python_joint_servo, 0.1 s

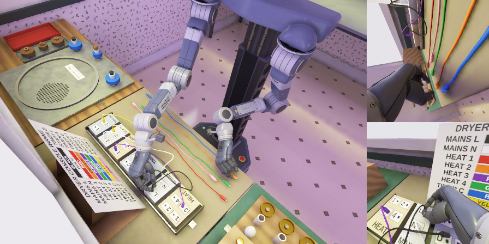R joints -22 52 0 38 25 -43 20, 673 130 78, -4 62 -79, 100 7 1, 0, tips 17 36 124, 16 57 124, 6 44 69, -10 41 59, -21 40 54. L joints -2 -14 -18 106 -67 -75 14, 376 295 33, -7 82 -58, -99 -11 -4, 12, tips 14 -28 124, 15 -66 126, 7 -44 74, -10 -40 66, -21 -39 60. Torso joints 575. Base. Camera 883 437 920, -47 -41 -78, -71 70 7
right.servo_j([-0.378, 0.901, 0.000, 0.667, 0.431, -0.753, 0.346])
right.gripper.move(0.000)
right.move_thumb(0.017, 0.036, 0.124)
right.move_index(0.016, 0.057, 0.124)
right.move_middle(0.006, 0.044, 0.069)
right.move_ring(-0.010, 0.041, 0.059)
right.move_little(-0.021, 0.040, 0.054)
left.servo_j([-0.027, -0.240, -0.318, 1.842, -1.164, -1.306, 0.252])
left.gripper.move(0.012)
left.move_thumb(0.014, -0.028, 0.124)
left.move_index(0.015, -0.066, 0.126)
left.move_middle(0.007, -0.044, 0.074)
left.move_ring(-0.010, -0.040, 0.066)
left.move_little(-0.021, -0.039, 0.060)
torso.move(0.575)
base.move(0.000, 0.000, 0.000)

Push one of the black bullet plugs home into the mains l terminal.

right.servo_j([-0.378, 0.901, -0.001, 0.671, 0.428, -0.755, 0.348])
right.gripper.move(0.012)
right.move_thumb(0.015, 0.028, 0.124)
right.move_index(0.015, 0.066, 0.126)
right.move_middle(0.006, 0.044, 0.072)
right.move_ring(-0.010, 0.040, 0.065)
right.move_little(-0.021, 0.039, 0.056)
left.servo_j([-0.027, -0.242, -0.319, 1.844, -1.165, -1.306, 0.253])
left.move_thumb(0.015, -0.028, 0.124)
left.move_middle(0.006, -0.044, 0.074)
left.move_ring(-0.010, -0.041, 0.067)
